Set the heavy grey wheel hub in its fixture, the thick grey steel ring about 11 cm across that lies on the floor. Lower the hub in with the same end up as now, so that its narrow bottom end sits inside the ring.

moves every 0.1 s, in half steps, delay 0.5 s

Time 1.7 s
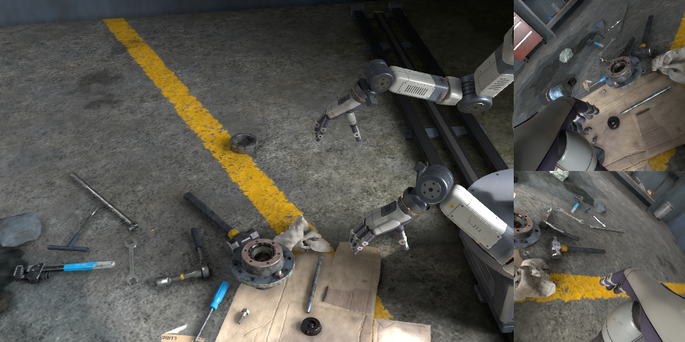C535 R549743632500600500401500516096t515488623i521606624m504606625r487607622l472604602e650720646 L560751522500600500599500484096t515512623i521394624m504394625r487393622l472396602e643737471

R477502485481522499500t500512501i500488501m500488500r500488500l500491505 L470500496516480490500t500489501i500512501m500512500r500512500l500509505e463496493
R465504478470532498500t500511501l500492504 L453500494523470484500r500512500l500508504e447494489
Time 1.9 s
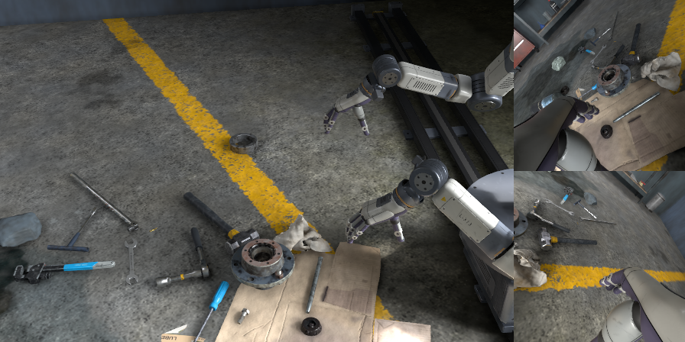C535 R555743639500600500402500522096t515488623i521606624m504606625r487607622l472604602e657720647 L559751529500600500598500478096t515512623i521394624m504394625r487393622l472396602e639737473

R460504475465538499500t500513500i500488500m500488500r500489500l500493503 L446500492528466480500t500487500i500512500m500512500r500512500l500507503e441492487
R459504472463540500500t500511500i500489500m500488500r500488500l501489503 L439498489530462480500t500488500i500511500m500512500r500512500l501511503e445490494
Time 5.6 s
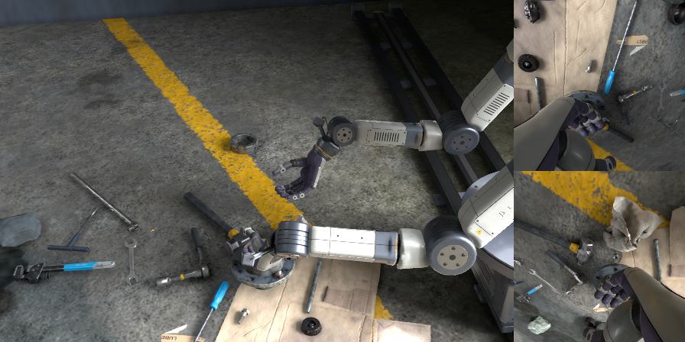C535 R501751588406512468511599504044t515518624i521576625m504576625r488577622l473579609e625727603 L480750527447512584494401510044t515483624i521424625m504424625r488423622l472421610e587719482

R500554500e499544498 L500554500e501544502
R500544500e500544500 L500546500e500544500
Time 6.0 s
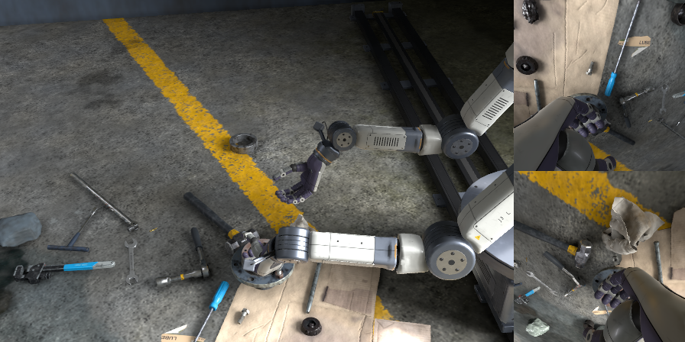C535 R501756588406512468511599504044t515518624i521576625m504576625r488577622l473579609e625730603 L480756526447512584494401510044t515483624i521424625m504424625r488423622l472421610e587722482

R500542500e500544500 L500542500e500544500
R500544500e500544500 L500544500e500544500
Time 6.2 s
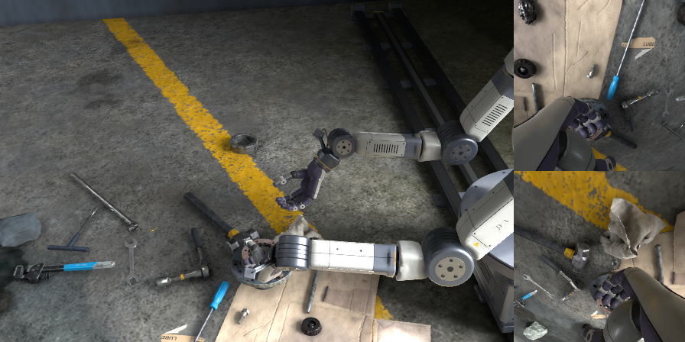C535 R501762588406512468511599504044t515518624i521576625m504576625r488577622l473579609e625735603 L480762527447512584494401510044t515483624i521424625m504424625r488423622l472421610e587727482

R500544500e500544500 L500544500e500544500
R500544500e500544500 L500544500e500544500
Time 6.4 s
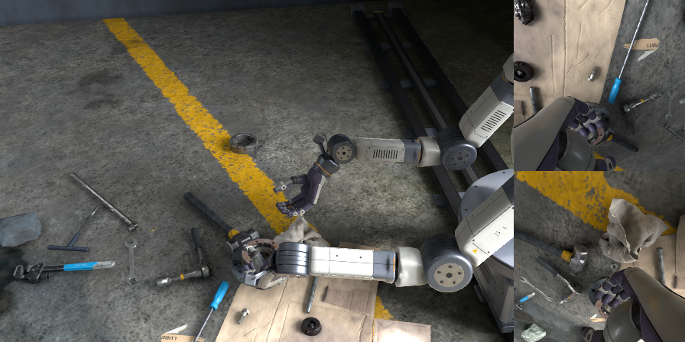C535 R502766588406512468511599504044t515518624i521576625m504576625r488577622l473579609e625739603 L480766527447512584494401510044t515483624i521424625m504424625r488423622l472421610e587731482

R500542500e500544500 L500542500e500544500
R500536500e498544501 L500536500e499544498
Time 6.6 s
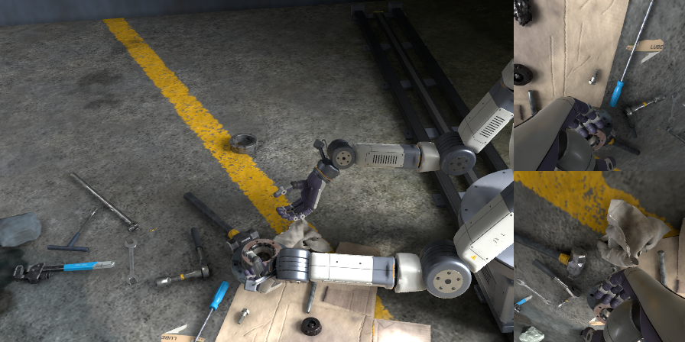C535 R502770588406512468511599504044t515518624i521576625m504576625r488577622l473579609e625744603 L480770526447512584494401510044t515483624i521424625m504424625r488423622l472421610e587736482

R500524500e499536502 L500524500e499536498
hold
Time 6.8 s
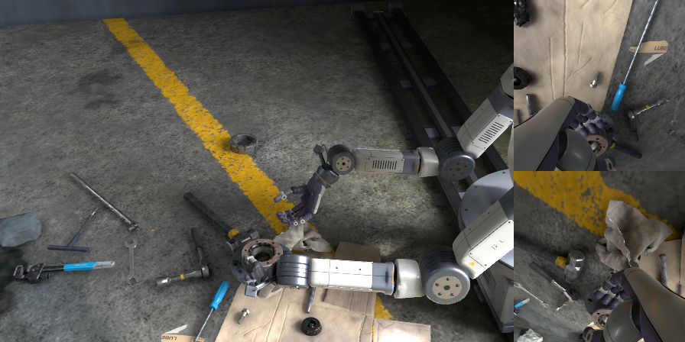C535 R502775588406512468511599504044t515518624i521576625m504576625r488577622l473579609e625748603 L480775526447512584494401510044t515483624i521424625m504424625r488423622l472421610e587740482

hold
hold
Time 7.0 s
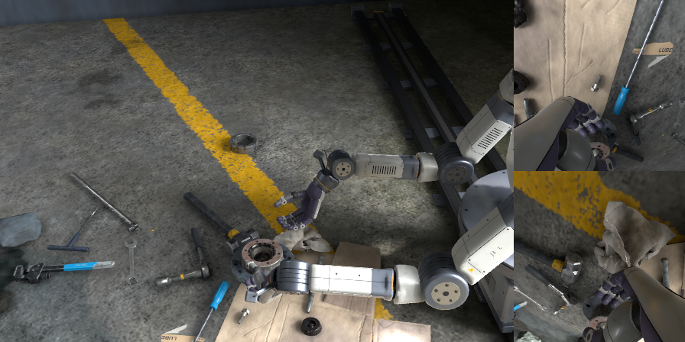C535 R502779588406512468511599504044t515518624i521576625m504576625r488577622l473579609e625753603 L480779527447512584494401510044t515483624i521424625m504424625r488423622l472421610e587745482

hold
hold
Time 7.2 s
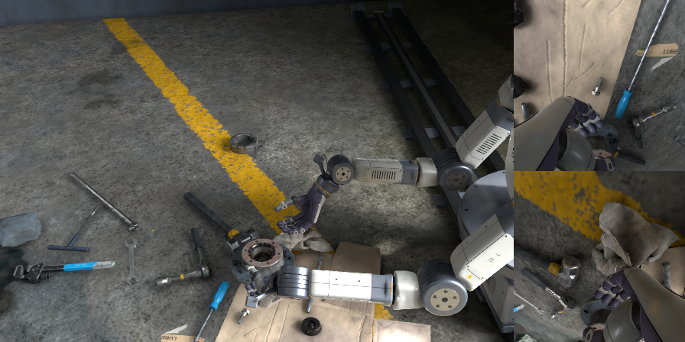C535 R502783588406512468511599504044t515518624i521576625m504576625r488577622l473579609e625757603 L480783527447512584494401510044t515483624i521424625m504424625r488423622l472421610e587749482

hold
R497524497 L499524504
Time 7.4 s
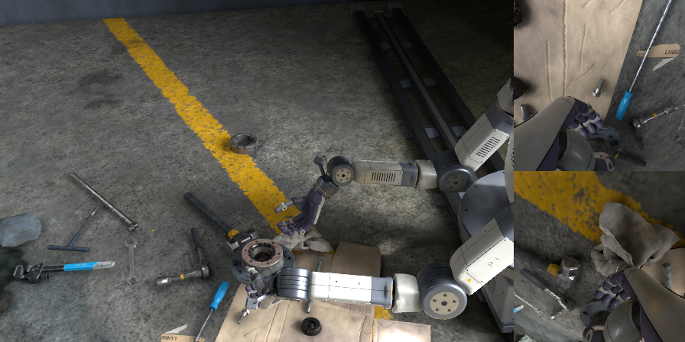C535 R502783588406512468511599504044t515518624i521576625m504576625r488577622l473579609e625760603 L480784527447512584494401510044t515483624i521424625m504424625r488423622l472421610e587752482

R494546491 L500546508
R490560486e491496498 L499560513
R487552483e486492502 L498552517
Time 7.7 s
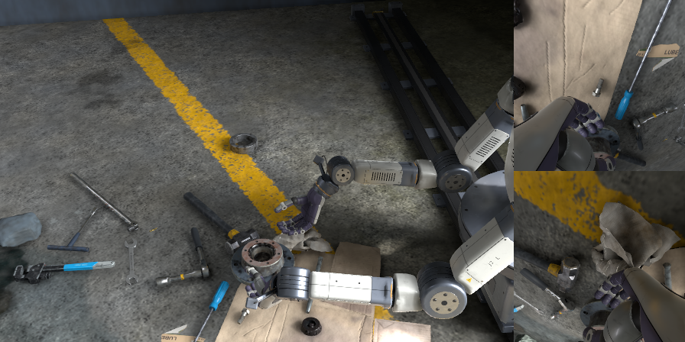C535 R501783588406512468511599504044t515518624i521576625m504576625r488577622l473579609e625759603 L480783526447512584494401510044t515483624i521424625m504424625r488423622l472421610e587751482

R482536478e478486502 L497536528
R476514471e471482501 L497516536
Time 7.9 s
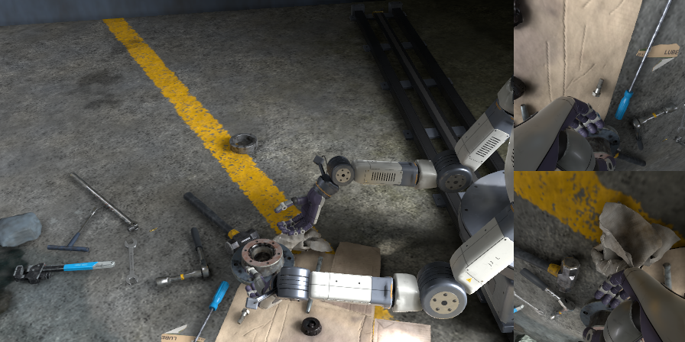C535 R501784588406512468511599504044t515518624i521576625m504576625r488577622l473579609e625759603 L480784526447512584494401510044t515483624i521424625m504424625r488423622l472421610e587751482

R472502464e463476502 L500502546
R469500463e460472498 L500500548
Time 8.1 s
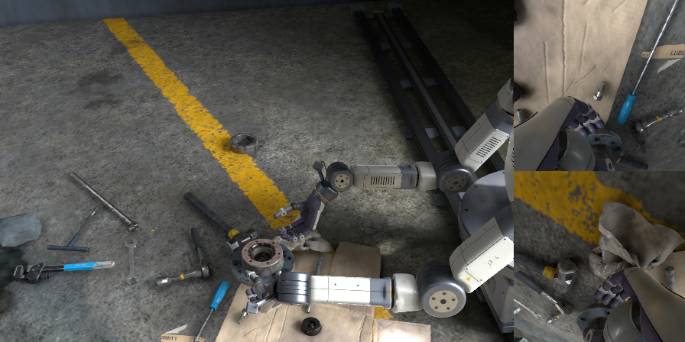C535 R501789587406512468511599504044t515518624i521576625m504576625r488577622l473579609e625759602 L480789528447512584494401510044t515483624i521424625m504424625r488423622l472421610e587751483

R472500466e465474493 L499500544
R479500475e473480493 L499500534
